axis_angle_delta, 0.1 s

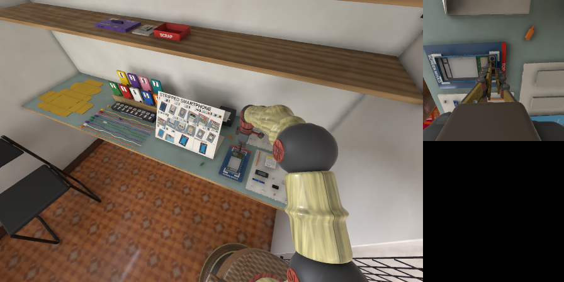R 584 358 851, 0 1 -100, 99 15 0, 8. Camera 42 235 1613, 52 31 -79, 52 -86 0

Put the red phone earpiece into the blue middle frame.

position: 0.0 -0.1 -0.3; gripper: 0.6
